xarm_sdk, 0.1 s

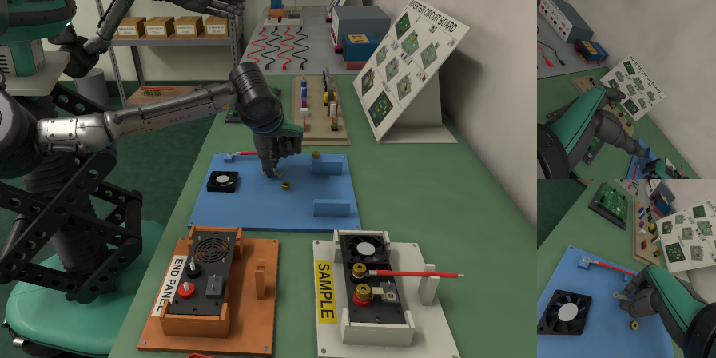R 464 -339 16, 0 0 -100, 61 79 0, 0, tips 15 37 124, 16 56 125, 7 44 70, -10 40 62, -21 39 56. L 448 10 267, 41 -89 -21, -88 -45 13, 96, tips 15 12 123, 21 -106 124, 4 -106 125, -13 -107 122, -28 -104 102. Camera 301 -926 399, 21 80 -56, 96 -27 -3
right.set_servo_cartesian([463.8, -338.9, 15.5, -179.9, 0.1, 142.2])
right.set_gripper_position(0)
right.move_thumb(15.2, 36.8, 124.1)
right.move_index(16.2, 55.6, 125.4)
right.move_middle(6.5, 43.9, 70.4)
right.move_ring(-9.7, 40.2, 62.0)
right.move_little(-20.7, 39.4, 55.9)
left.set_servo_cartesian([447.6, 10.1, 267.5, 147.8, -75.4, -31.9])
left.set_gripper_position(850)
left.move_thumb(15.0, 11.9, 123.1)
left.move_index(21.1, -105.6, 124.2)
left.move_middle(4.0, -106.2, 125.3)
left.move_ring(-12.6, -106.9, 121.5)
left.move_little(-28.1, -104.4, 102.2)

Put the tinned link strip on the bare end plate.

right.set_servo_cartesian([463.9, -338.8, 15.6, -179.9, 0.1, 142.2])
right.move_thumb(16.2, 45.1, 121.5)
right.move_index(17.3, 48.3, 122.5)
right.move_middle(6.5, 43.9, 67.4)
right.move_ring(-9.7, 40.2, 59.0)
right.move_little(-20.0, 38.8, 54.6)
left.set_servo_cartesian([447.5, 10.1, 267.5, 147.9, -75.4, -32.0])
